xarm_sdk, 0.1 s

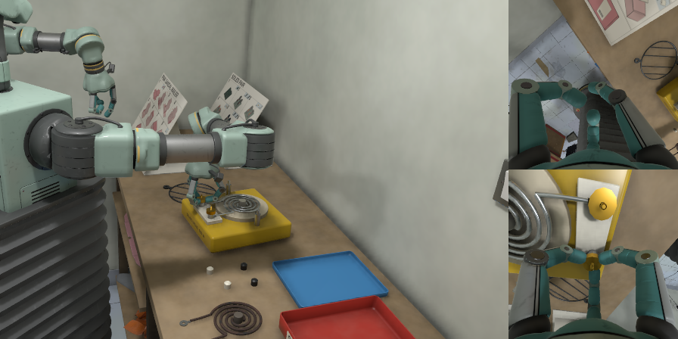R 477 -206 80, 0 0 -100, -58 81 0, 20, tips 0 -20 131, 14 9 132, -14 10 132. L 536 217 238, 26 0 -97, 68 -71 18, 10, tips 0 -1 147, 16 -9 108, -17 -9 108. Base. Camera -585 -945 756, 81 44 -40, 50 -86 8
right.set_servo_cartesian([477.4, -205.6, 79.6, 179.8, 0.0, -144.4])
right.set_gripper_position(119)
right.move_thumb(0.0, -19.7, 131.3)
right.move_index(14.1, 8.8, 131.6)
right.move_middle(-14.1, 10.4, 131.7)
left.set_servo_cartesian([535.7, 216.8, 238.5, 169.3, -10.3, 46.1])
left.set_gripper_position(58)
left.move_thumb(0.0, -0.5, 146.7)
left.move_index(16.3, -9.5, 108.5)
left.move_middle(-16.8, -9.4, 107.9)
base.move(0.0, 0.0, 0.0)

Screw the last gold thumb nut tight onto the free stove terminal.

right.set_servo_cartesian([479.5, -206.1, 80.5, 179.9, -0.1, -178.4])
right.set_gripper_position(29)
right.move_thumb(0.0, -14.4, 128.7)
right.move_index(4.8, 3.0, 125.5)
right.move_middle(-5.4, 3.3, 125.8)
left.set_servo_cartesian([535.9, 216.7, 238.4, 169.3, -10.3, 46.1])
left.move_thumb(0.0, -0.6, 146.5)
left.move_index(16.2, -9.5, 108.8)
left.move_middle(-16.9, -9.4, 107.8)
base.move(0.0, -0.1, 0.0)
